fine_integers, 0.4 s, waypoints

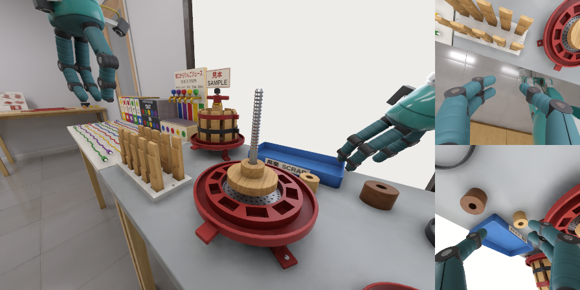R 571 -106 126, 33 27 -90, -64 77 0, 69, tips 0 -44 146, 12 43 147, -12 42 146. L 337 354 254, 0 0 -100, 0 -100 0, 40, tips 0 29 145, 12 -28 146, -12 -28 146. Base. Head 27 20. Camera 191 42 253, 84 43 -34, 45 -89 0
57145,-10625,12588,-9171,25539,2074,6915,0,-4376,14565,1151,4257,14678,-1152,4241,14631,33706,35354,25426,31401,-38,47,3965,0,2912,14528,1151,-2763,14629,-1152,-2763,14629,0,0,0,4702,3464

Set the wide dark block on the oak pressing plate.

61861,-17804,8592,-2319,26678,594,6973,0,-4405,14566,1152,4293,14680,-1152,4276,14633,33706,35358,25422,31404,-40,43,3989,0,2944,14534,1152,-2756,14622,-1151,-2756,14622,-22,-16,-2,4701,3459
